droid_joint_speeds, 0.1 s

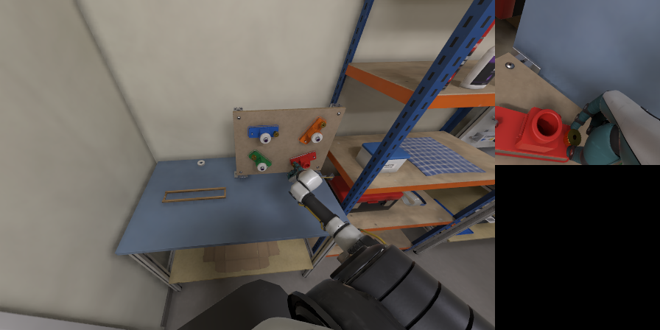R joints -1 41 84 10 -38 -144, 500 -591 945, 91 -42 -1, -2 -3 -100, 10, tips 10 29 125, 19 63 126, 7 45 75, -9 41 66, -21 39 59. Torso joints 434. Base. Head -30 42. Camera 64 -48 1544, 64 -37 -67, -50 -87 0

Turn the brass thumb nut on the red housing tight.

[0.00, 0.00, 0.00, 0.00, 0.00, 0.00, 1.00, 0.000, 0.000, 0.000, 0.000, 0.000, 0.000, 0.000, 0.000, 0.000, 0.000, 0.000, 0.000, 0.000, 0.000, 0.000, 0.000, 0.000, 0.000, 0.00, 0.00, 0.00]
